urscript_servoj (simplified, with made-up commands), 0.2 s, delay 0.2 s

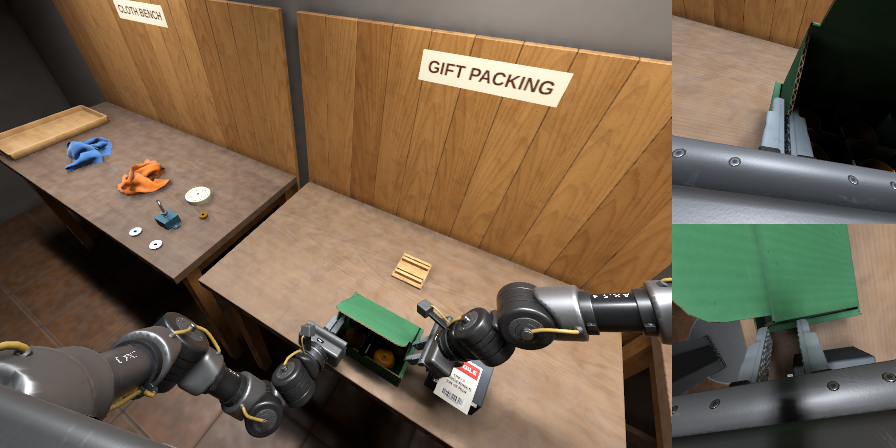R joints 78 25 -124 106 -28 -21 -94, 444 -82 127, 13 40 -91, 95 -30 0, 28. L joints 34 19 -120 73 75 -30 -126, 512 105 85, 94 -29 -17, -29 -96 1, 3. Torso joints 942. Base. Head 15 45. Camera 129 20 821, 68 18 -71, 26 -97 0
right: servoj([1.3616, 0.4302, -2.1592, 1.8536, -0.4907, -0.3708, -1.6402])
right: rq_move(189)
left: servoj([0.5928, 0.3280, -2.1024, 1.2714, 1.3099, -0.5157, -2.2042])
left: rq_move(249)
set_torso([0.942])
set_base([0.000, 0.000, 0.0000])
set_head([0.2603, 0.7858])

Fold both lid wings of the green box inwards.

right: servoj([1.5518, 0.4732, -2.1182, 2.0789, -0.6371, -0.3749, -1.4379])
right: rq_move(175)
left: servoj([0.5914, 0.3271, -2.1025, 1.2699, 1.3049, -0.5184, -2.2042])
left: rq_move(246)
set_base([0.000, 0.000, 0.0004])
set_head([0.2602, 0.7881])
